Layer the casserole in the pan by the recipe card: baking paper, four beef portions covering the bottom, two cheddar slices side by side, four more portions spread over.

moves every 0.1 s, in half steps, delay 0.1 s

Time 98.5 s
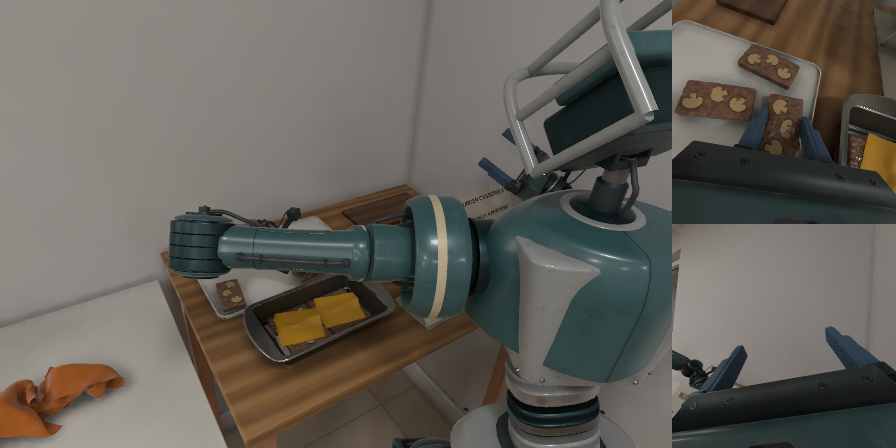C532 R589588473423454545561472574110e645671401 L495661463558567547563500422044e458588373

L499434461
L499456432500504500500
L499478406500506500500e528464421
L498494391501508498500e535470415
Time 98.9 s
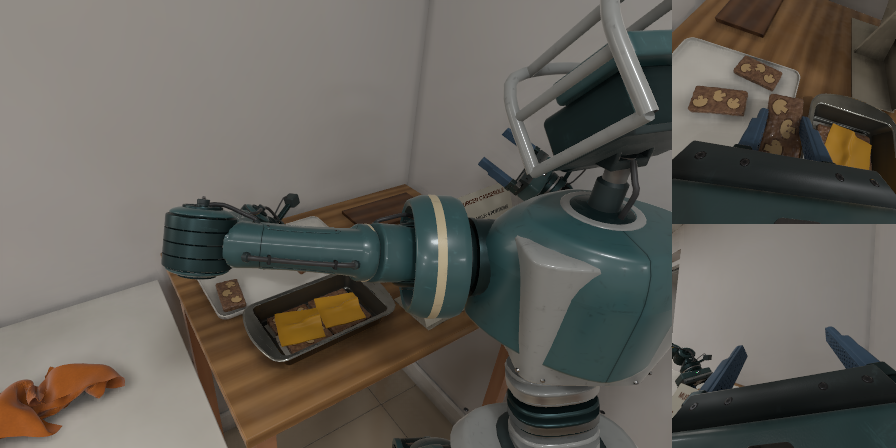C532 R589588473423454545561472574110e645671401 L494650452558567545561501421044e461579363

L499498389501508498500
L499502389498508499500
L498502391498508499500
L498504393498508499500
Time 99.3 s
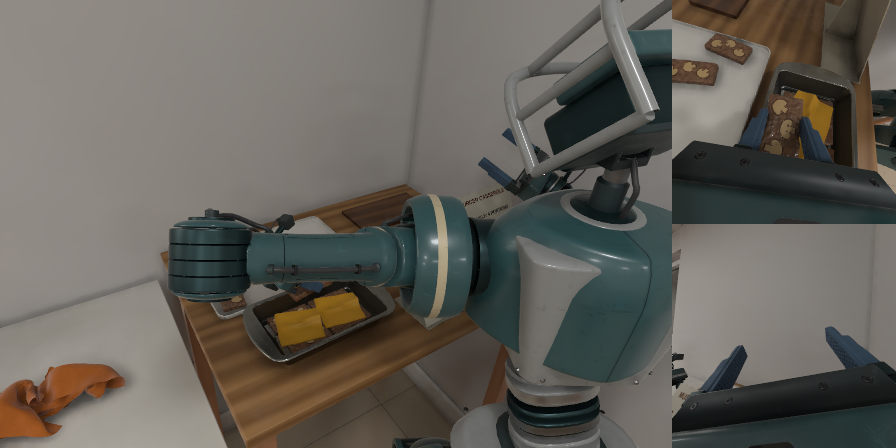C532 R589588473423454545561472574110e645670401 L494649429561567543557501418044e469573345

L499502402498506499500
L500502423498506499500
L500502447
L497502471
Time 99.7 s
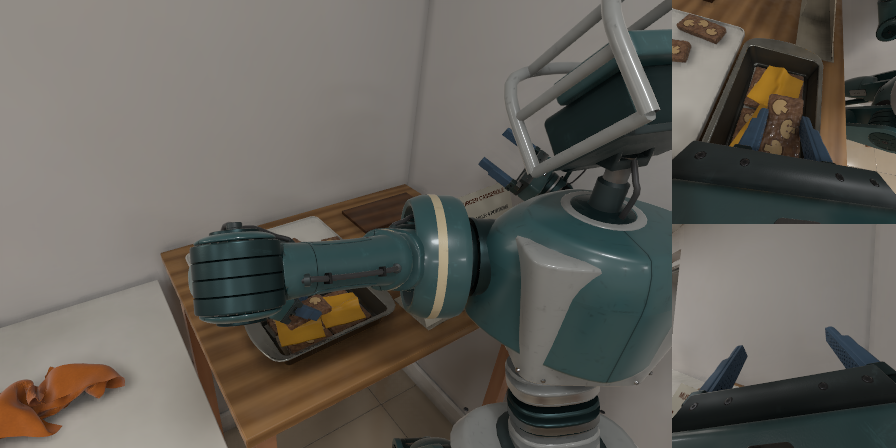C532 R589588473423454545561472574110e645670401 L494650410563567540554500416044e480569332

hold
hold
hold
L500520500
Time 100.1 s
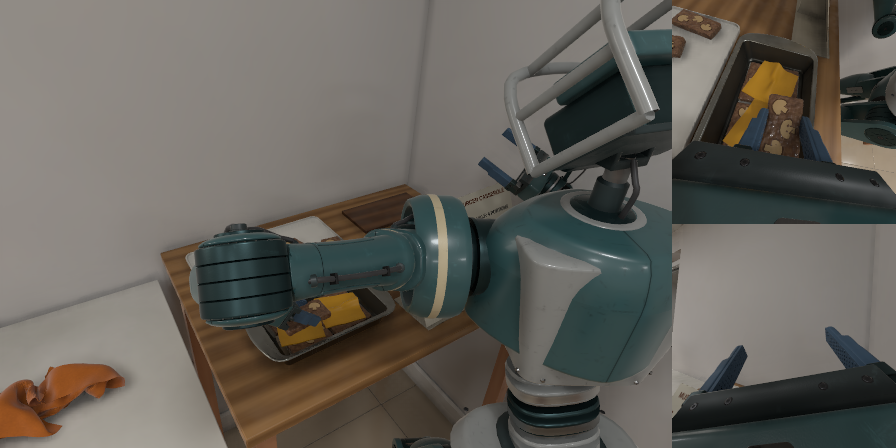C532 R589588473423454545561472574110e645670401 L493650408563567540553500415044e482568331

L501536498499500502500
L500538500
L500530500
L501524498
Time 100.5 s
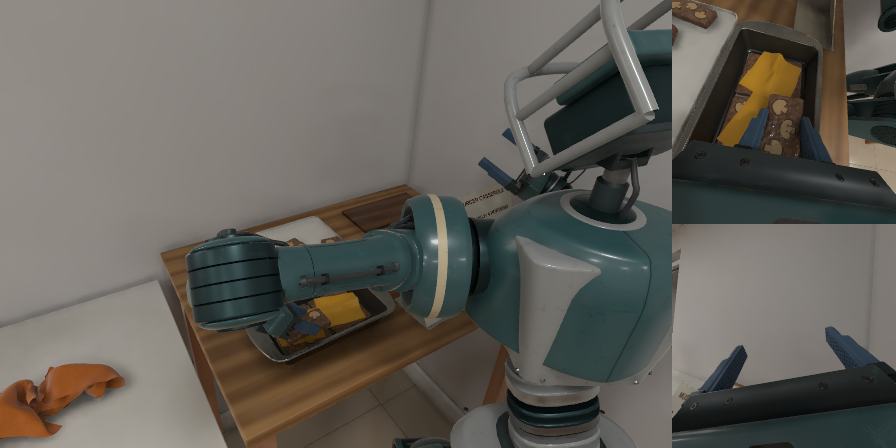C532 R589588473423454545561472574110e645670401 L494657408563567540553500416044e479570332

L501518498
L500510500
L500504500500500500510
L500500500500500500507
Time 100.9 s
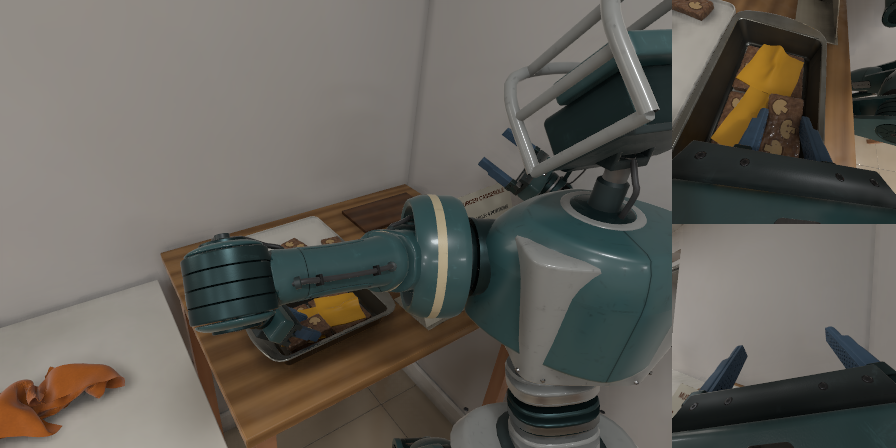C532 R589588473423454545561472574110e645670401 L494660408563567540553500415047e477572333

L500500500
hold
hold
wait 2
L500472500
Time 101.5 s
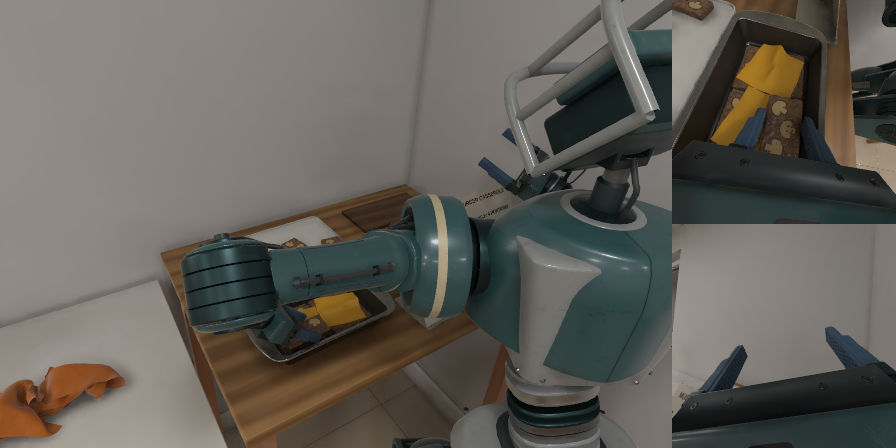C532 R589588473423454545561472574110e645670401 L494660408563567540553500415051e477572333

L501444504500498500515
L503438522500492500500
L506446542500484500500
L509468565499474502500
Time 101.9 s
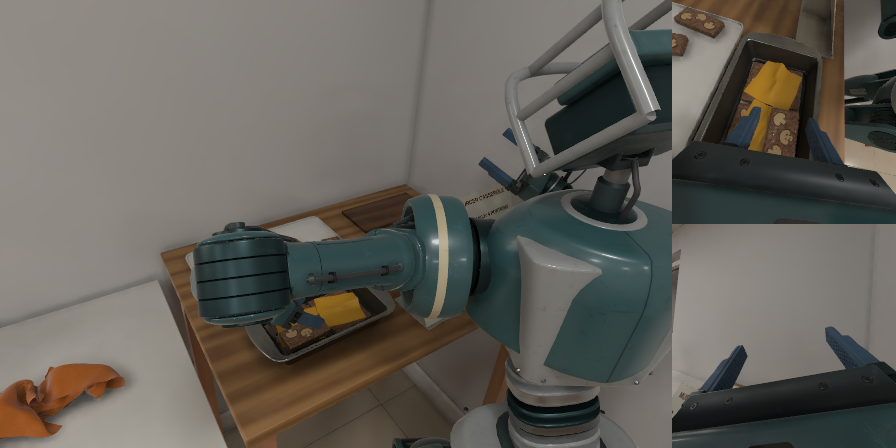C532 R589588473423454545561472574110e645670401 L494650411561568542557500418066e481568331

L512490579499466502500
L514502586499464502500
L514504588499462504500
L512504585499462504500
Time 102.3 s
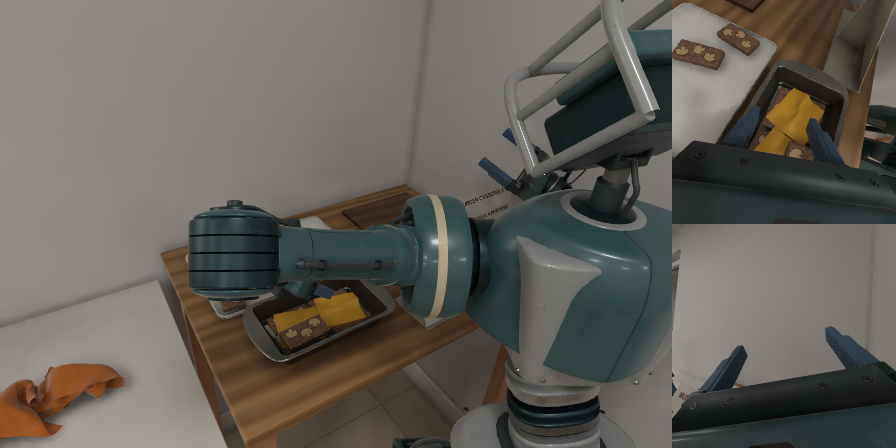C532 R589588473423454545561472574110e645670401 L497647427548569554575500433066e478565337

L512504585501462504500
L511504582501464503500
L510504580499466502500
L513506577499466502500
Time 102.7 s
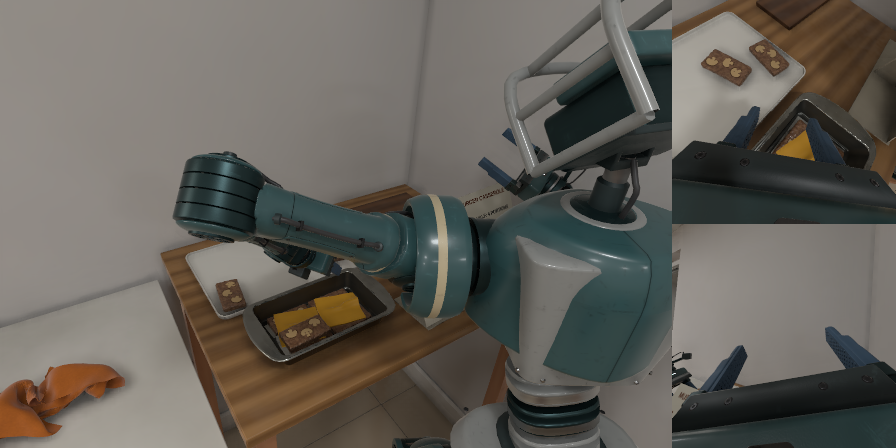C532 R589588473423454545561472574110e645670401 L500648445531571563590500455066e472559354

L514508575499464502500e496470626
L512508574499464502500e502484621
L513510572499464502500
L513512572499462502500
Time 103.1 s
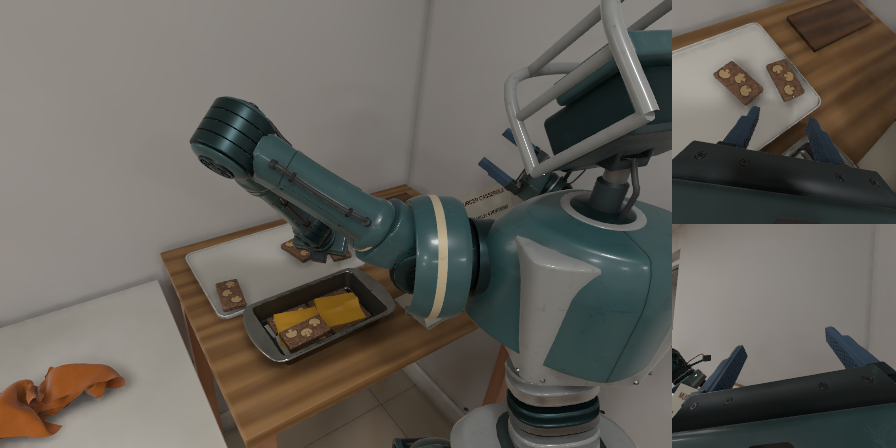C532 R589588473423454545561472574110e645670401 L503650461514572568598500480066e470552380

L513512570497462501500
L513510566497466501500
L514510562499468502500
L512510551500474500500
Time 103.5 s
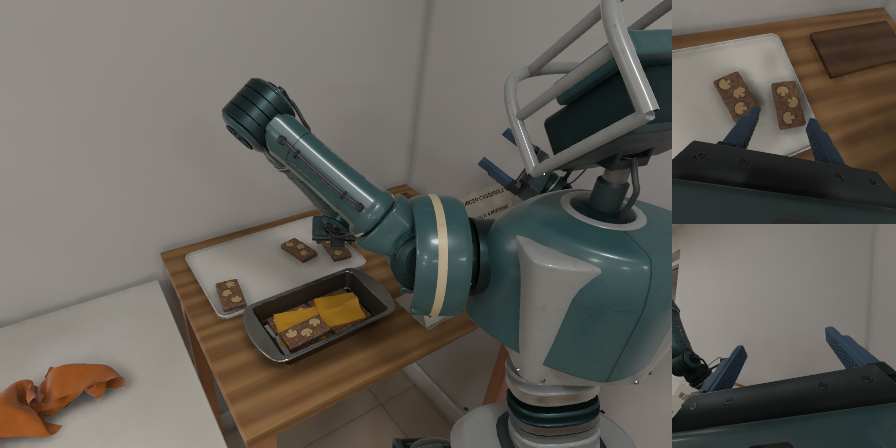C532 R589588473423454545561472574110e645670401 L506652475495574567600500507066e475552404

L509508535500482500500e512514543
L504502518500490500500e500514517
hold
L500500500
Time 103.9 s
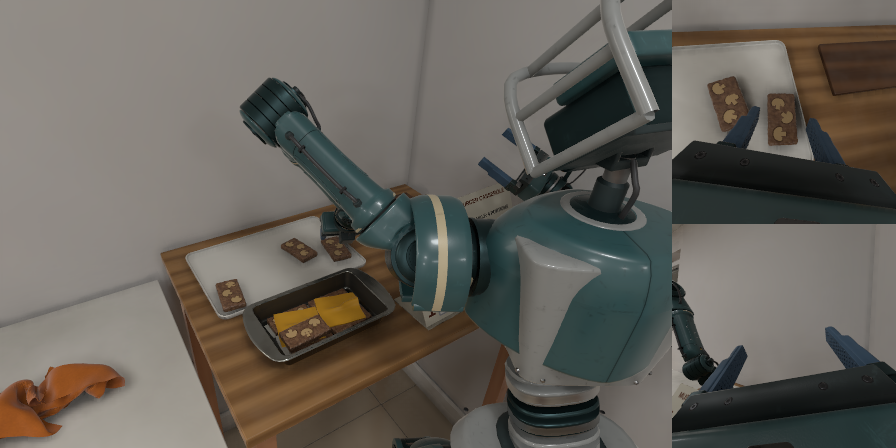C532 R589588473423454545561472574110e645670401 L508654482487575565598501519066e479555415

hold
L500502500500500500497
L499512508500500500497
L497526520
L496532522501500498500
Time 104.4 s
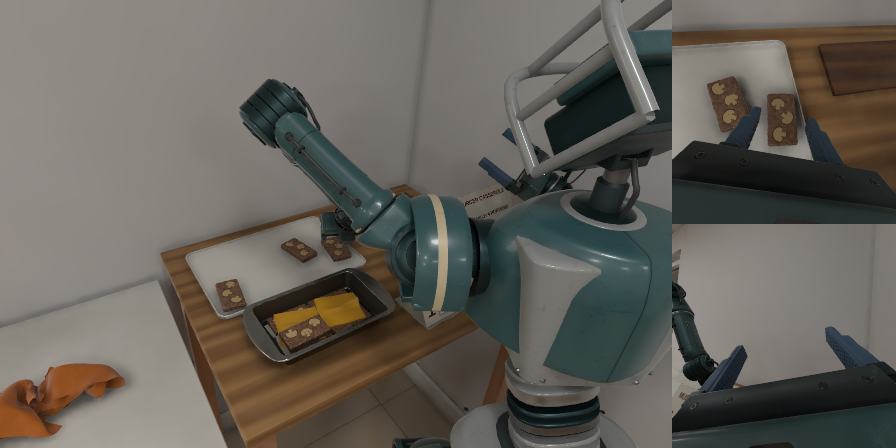C532 R589588473423454545561472574110e645670401 L508655483487574565598501519063e479556416

L497532516
L497528508
L499526502
L500518500
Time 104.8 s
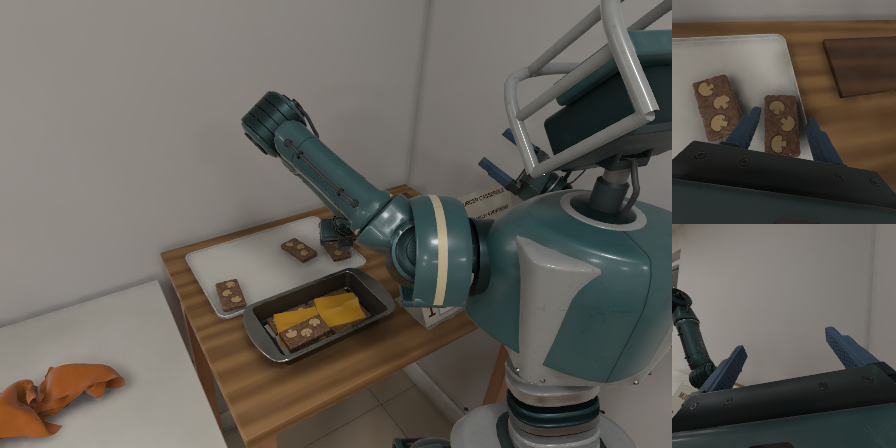C532 R589588473423454545561472574110e645670401 L507661486488574566598500519063e478562421

L500508500500500500497
L498502499
L496502499
L496504499
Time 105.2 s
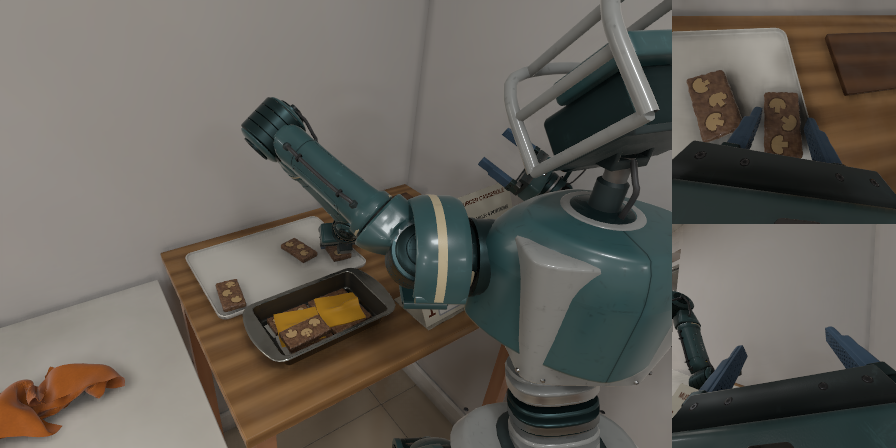C532 R589588473423454545561472574110e645670401 L507664486487574566598500519060e477564422

L498506499
hold
L500502500
L500500500500500500480
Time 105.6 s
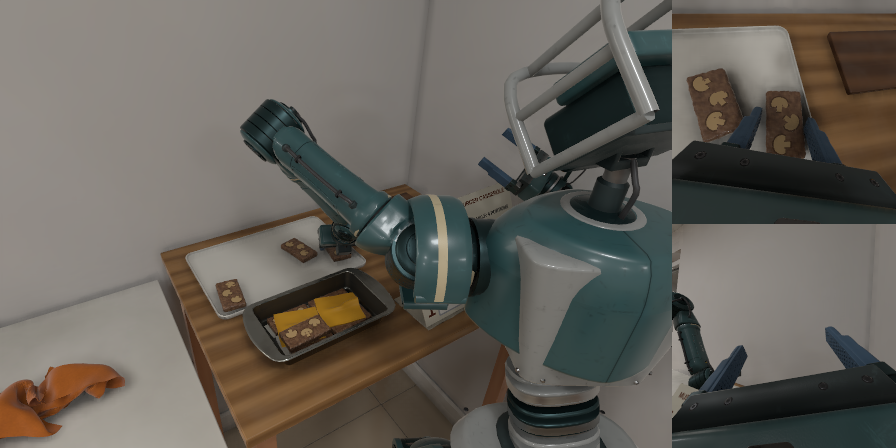C532 R589588473423454545561472574110e645670401 L506665486487574566598500519060e477565422

hold
hold
hold
L500502500
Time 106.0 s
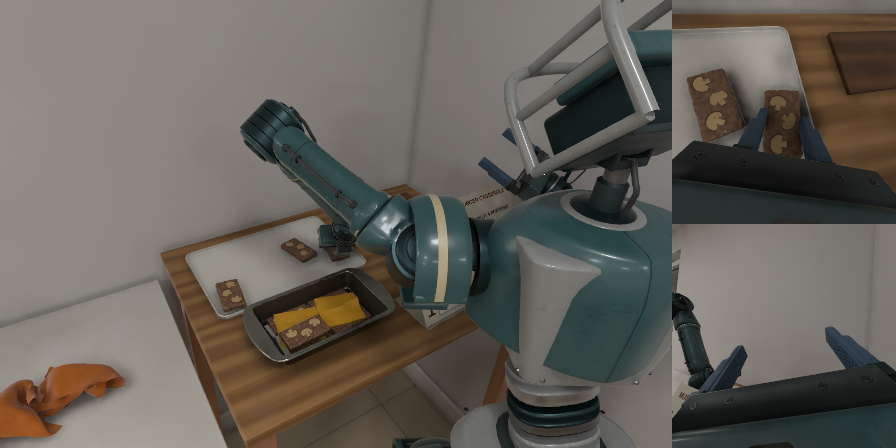C532 R589588473423454545561472574110e645670401 L506665486487574566598500519045e477565422

hold
L500502500500500500495
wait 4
L500472500
L501442498500502500500
L501426490500510500500
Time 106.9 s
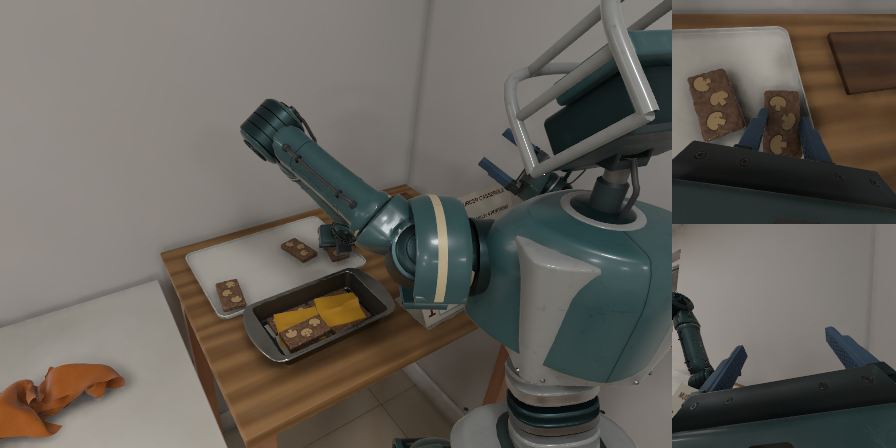C532 R589588473423455545561472574110e645670401 L506663486487574566598500519044e477563421

L502430475500516500500
L504456459500526500500
L508484448498534499500
L510498442498538499500
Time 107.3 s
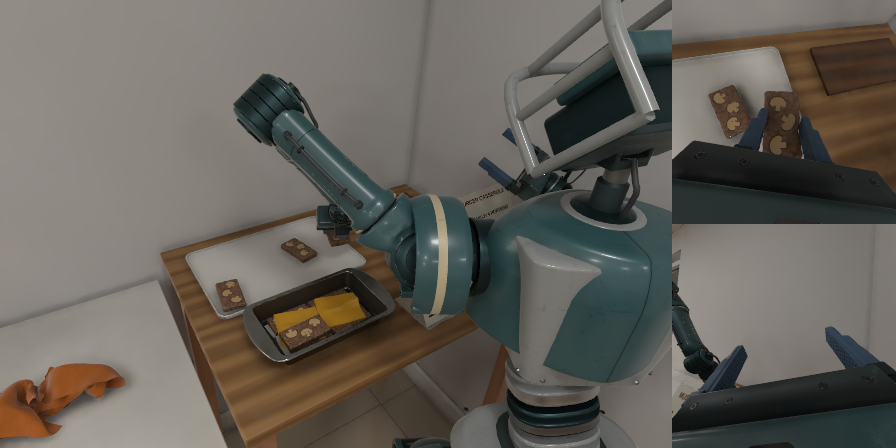C532 R589588473423454545561472574110e645670401 L507649481495574567600500507044e477552408

L508500441500536500500
L509502439500538500500
L509502439498538499500
L509502439498538499500
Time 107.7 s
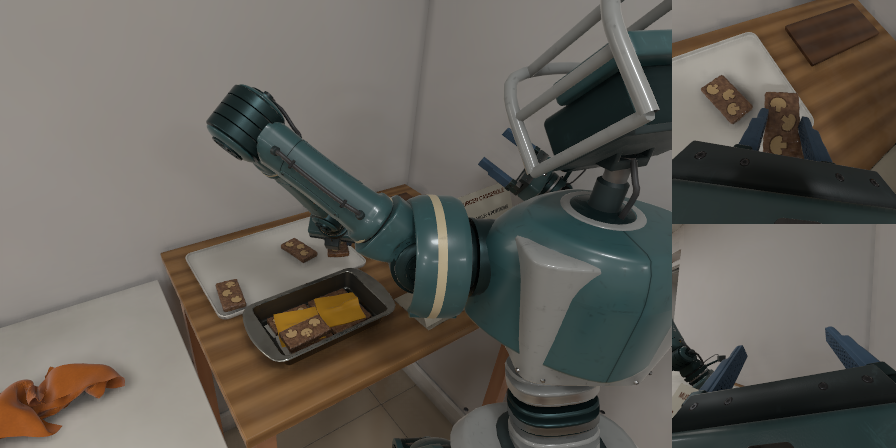C532 R589588473423454545561472574110e645670401 L509649468514574566598500479044e472552392

L509502438498538499500
L509502438498536499500
L507502439498536499500
L507502439500538500500
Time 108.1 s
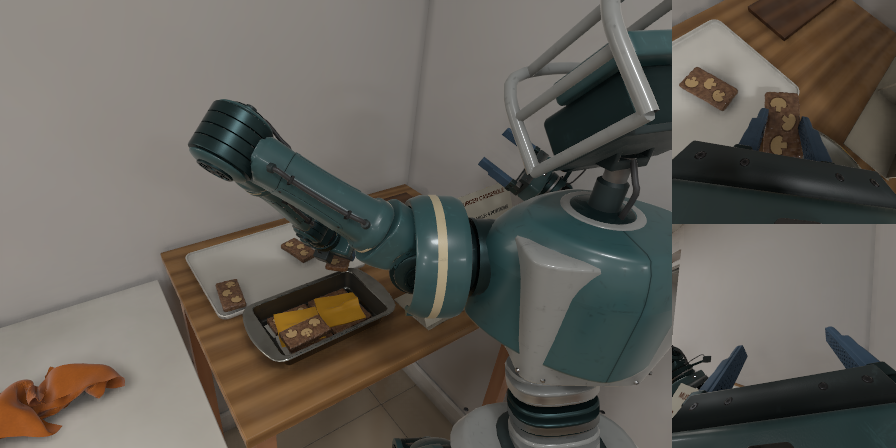C532 R589588473423454545561472574110e645670401 L511649455532574559588500453044e470553378

L508502437500538500500
L508502437498538499500
L506502436497538501500e510496465
L506502436497538501500e512492472
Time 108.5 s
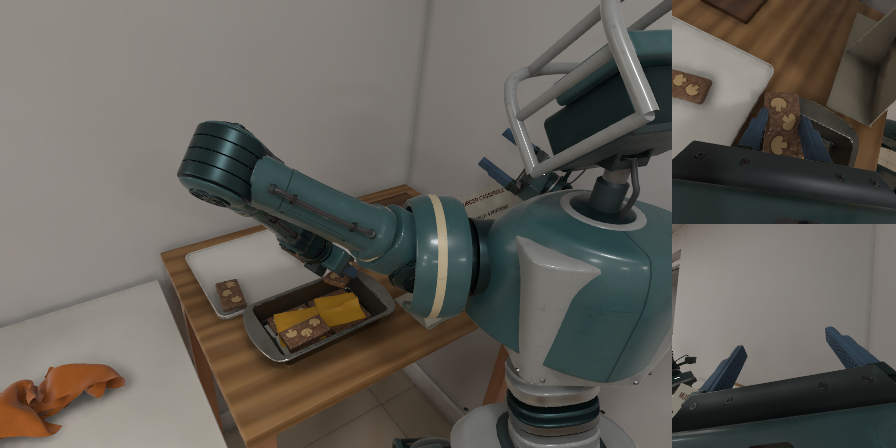C532 R589588473423454545561472574110e645670401 L512650441547574548571500430043e470555365

L506502436498538499500e511494474
L505502438498536499500
L506500443498532499500
L503500455500526500500
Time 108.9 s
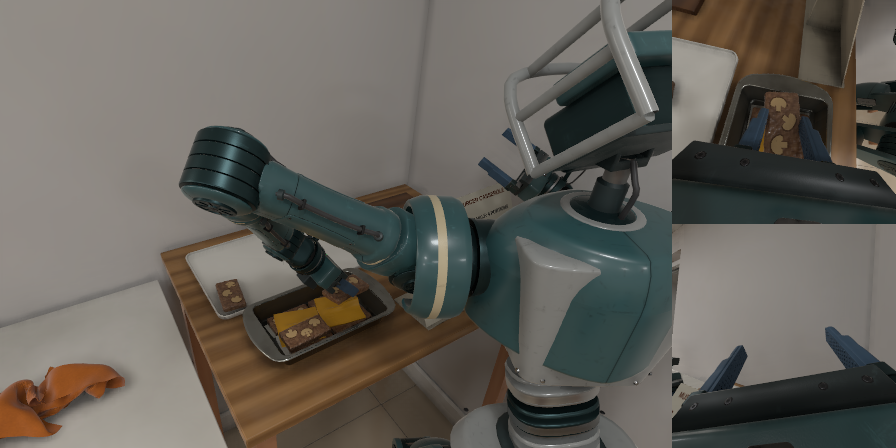C532 R589588473423454545561472574110e645671402 L513650428558574533549500413043e473554360

L502500469500520500500
L501500485
L499500496
hold
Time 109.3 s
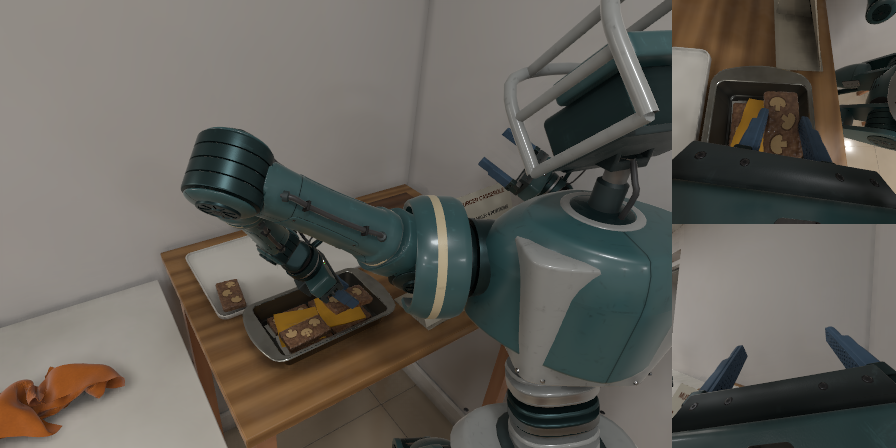C532 R589588473423454545561472574110e645671402 L514650420562574524536500407043e474553357

L500500500
L502502501
L503518499
L506534496500498500500
L503538497
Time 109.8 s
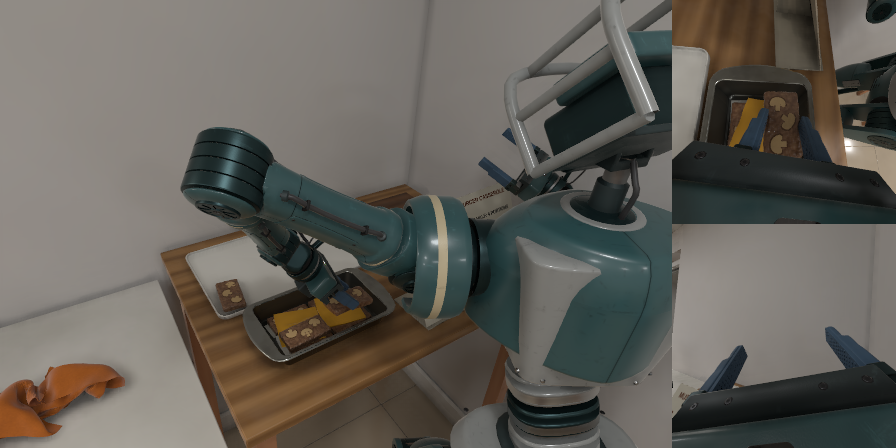C532 R589588473423454545561472574110e645671402 L514652420562575524536500407043e473554358

L503530497500498500500
L501524498
L500520500
hold
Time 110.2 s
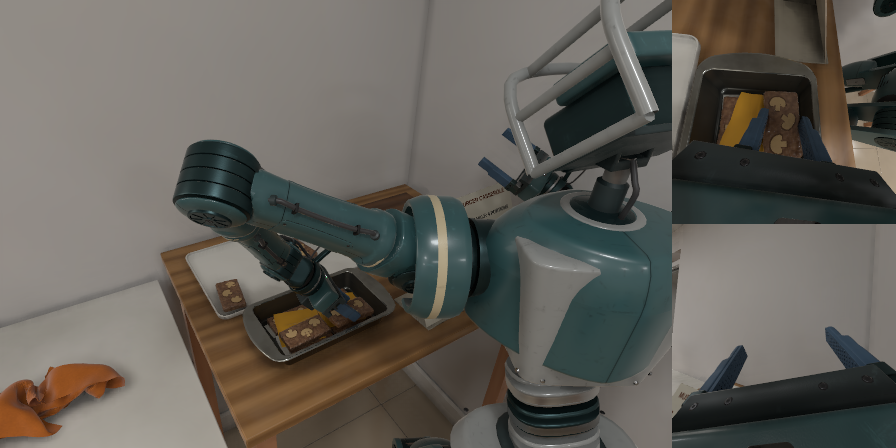C532 R589588473423454545561472574110e645671402 L515659420562574525538500407043e469559361

L500504500500500500511
hold
hold
hold
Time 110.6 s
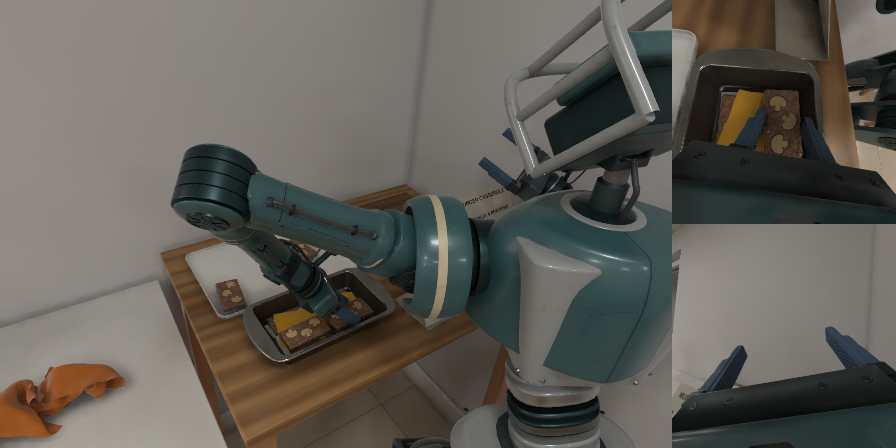C532 R589588473423454545561472574110e645671402 L514660420562574526538500407054e468560362

hold
hold
L500472500
L497444501500498500510
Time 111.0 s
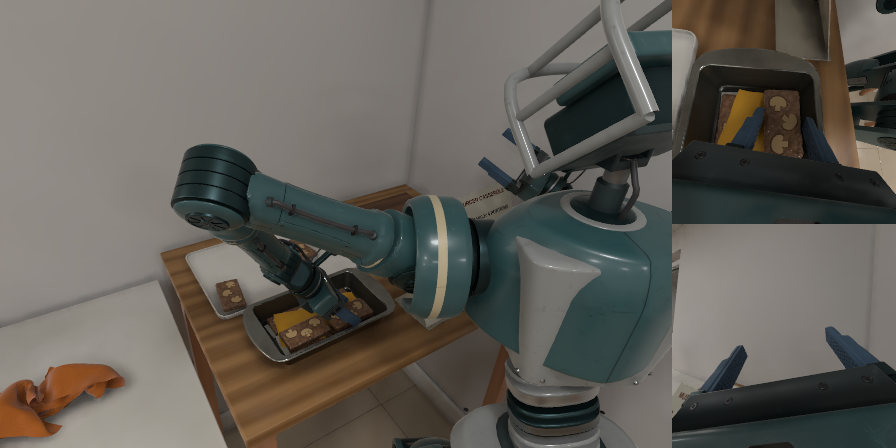C532 R589588473423454545561472574110e645671402 L514660420562574525538500407054e468560362

L487436506500490500500
L475446510501482498500
L461468514501474498500
L452492515500468500500e515490482
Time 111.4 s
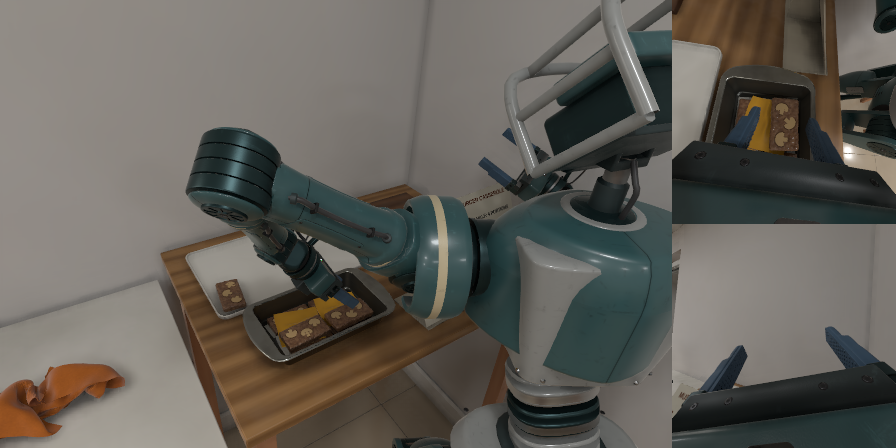C532 R589588473423454545561472574110e645671402 L511647421560574531546500411064e476552354

L447502517500464500500
L445504517500464500500
L446502515500464500500
L446502515499464502500
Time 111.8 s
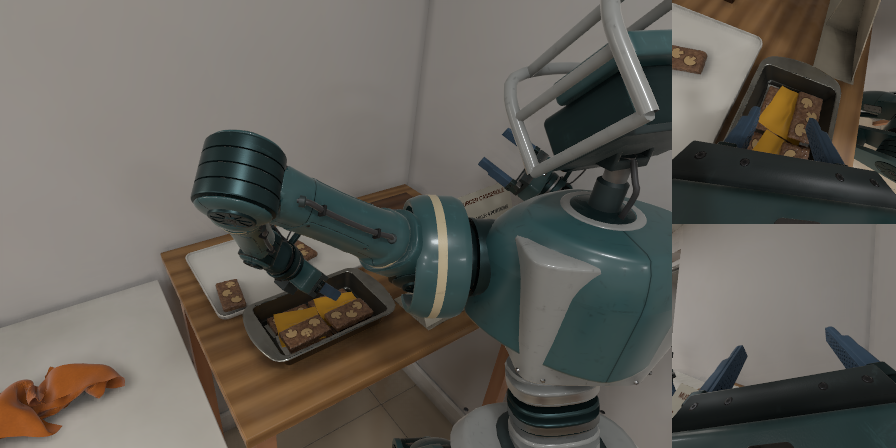C532 R589588473423454545561472574110e645670401 L500647425550574545568499426064e478551350

L446502515501464503500
L446502515501466503500
L446504515500464500500
L449504514500464500500
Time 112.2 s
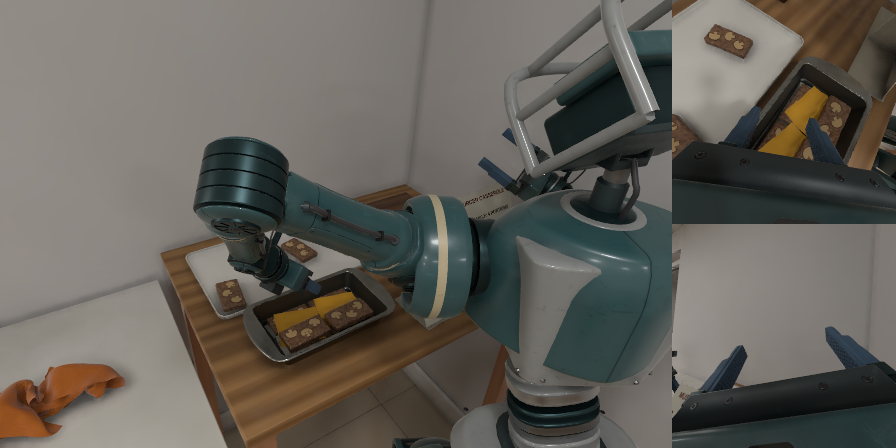C532 R589588473423454545561472574110e645670401 L488648428536574557584500446064e479552347

L447504513500464500500
L445504510499464502500
L448506509499464502500
L448508509501464503500
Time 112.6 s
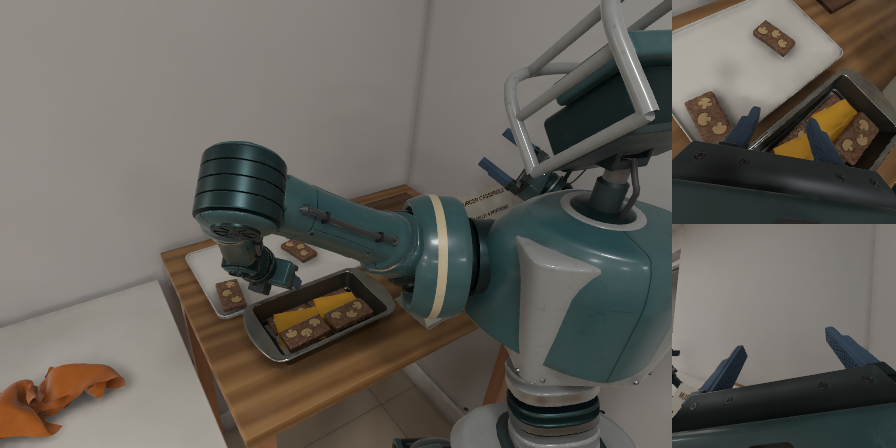C532 R589588473423454545561472574110e645670401 L477649431520574564596500471064e479553347

L449508507502464501500
L449506505500466500500
L451506506499466502500
L451508506499464502500
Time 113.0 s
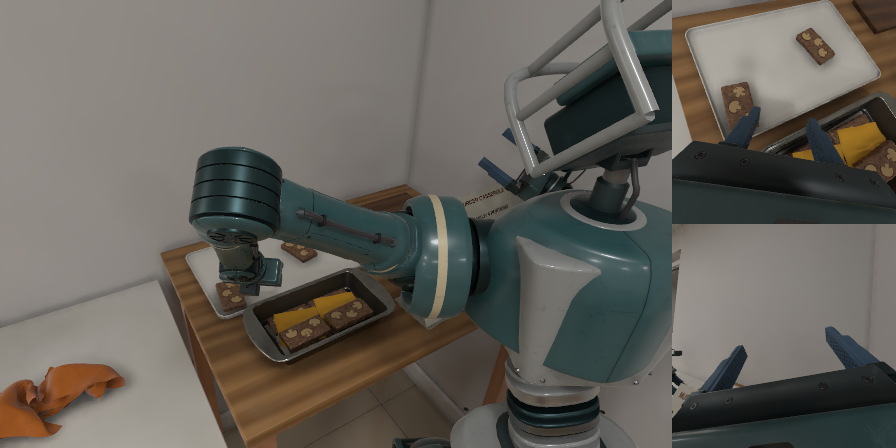C532 R589588473423454545561472574110e645670401 L466650433503574567600499497064e478554347

L450510503502464501500
L450508503502464501500
L454508503499466502500
L459508502499470502500
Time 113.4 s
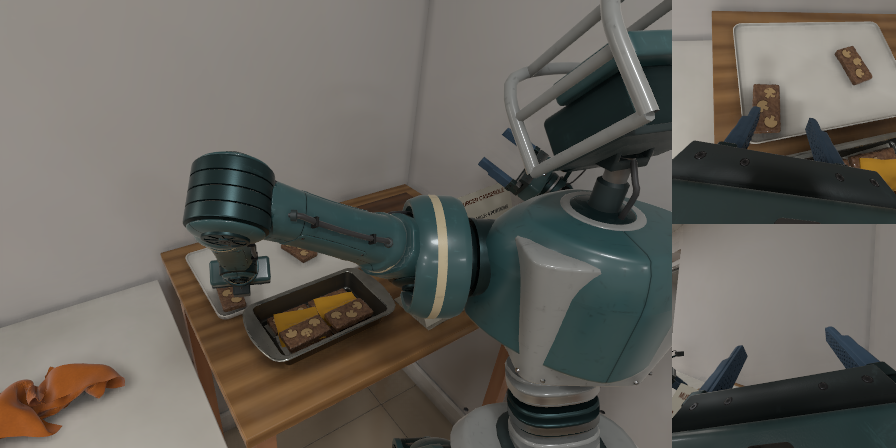C532 R589588473423454545561472574110e645670401 L455652434485574565597499523064e476556348

L467506503499476502500
L476504502500484500500
L487502500500492500500
hold
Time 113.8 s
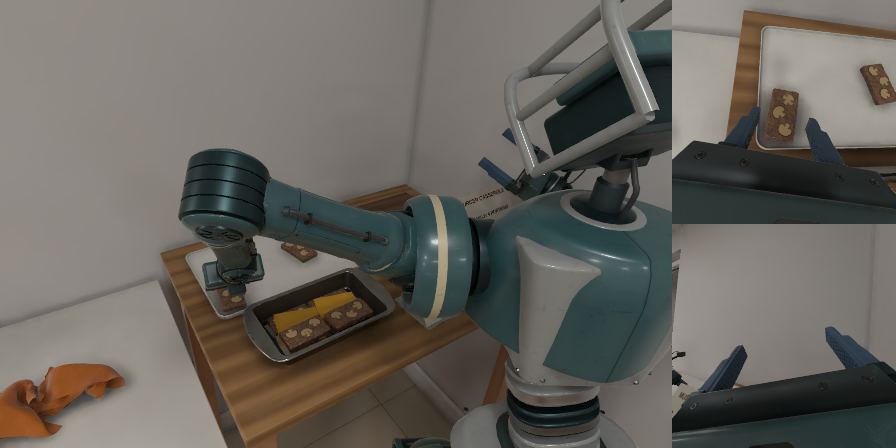C532 R589588473423454545561472574110e645670401 L448654435475574562592500538064e474557352

hold
hold
L495514520500498500496
L491528537e470534525
L491538537e466542524
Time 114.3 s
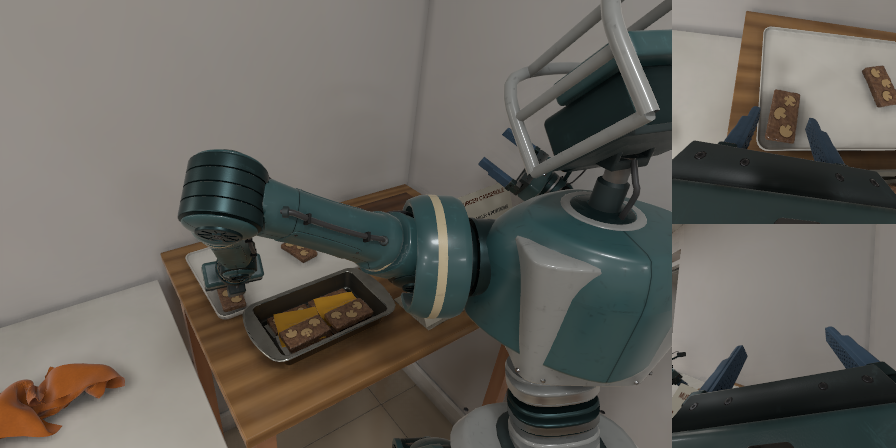C532 R589588473423454545561472574110e645670401 L448654436474574562592500539064e472558353

L493536527
L497534514499500502500
L501532504
L500518500
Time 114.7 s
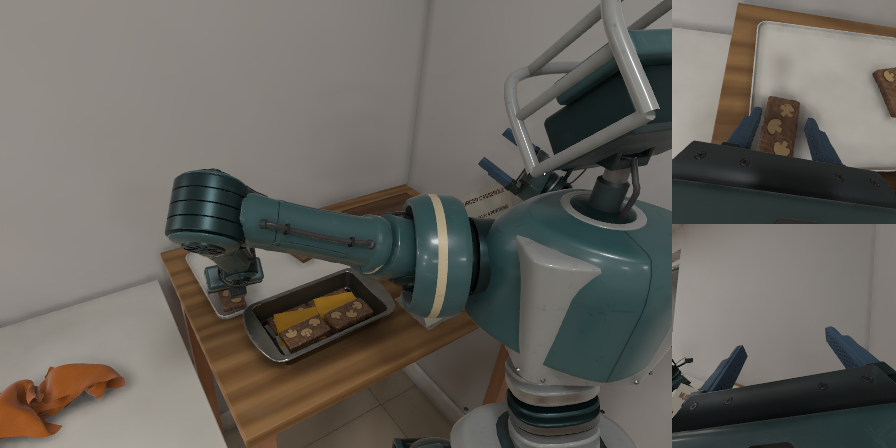C532 R589588473423454545561472574110e645670401 L447662442474574561592500539060e466566357

hold
L500500500
L500502500500500500480
hold
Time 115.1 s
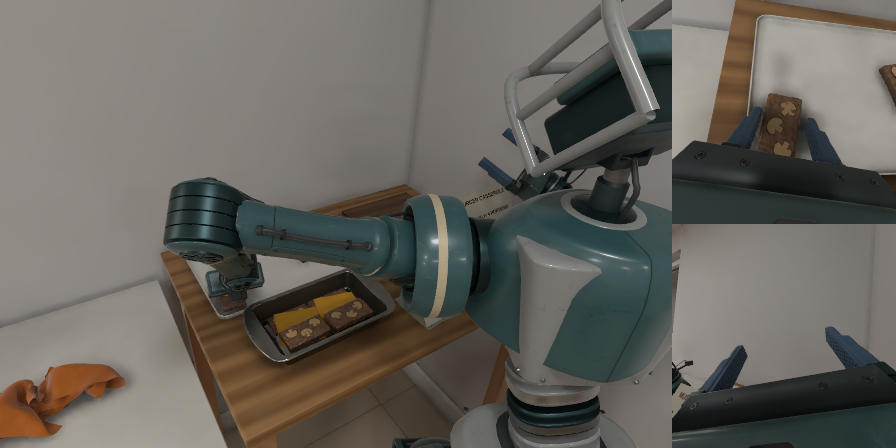C532 R589588473423454545561472574110e646670401 L446665442473574561592500540060e465569358

hold
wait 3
L500500500500500500495
hold
hold
